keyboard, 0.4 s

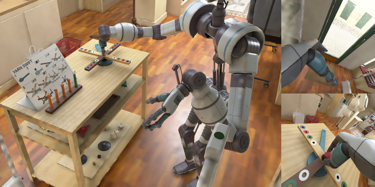R -286 1075 1981, -2 100 4, -6 -4 100, 16, tips 22 33 153, 23 83 155, 9 56 79. L 41 800 912, -81 57 12, 7 -10 99, 119, tips 21 14 152, 30 -130 154, 6 -130 154. Base. Camera 1182, 1 61 80, 100 -1 0

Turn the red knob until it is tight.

R> a1 r1 e7 x15 thumb -1 1 0
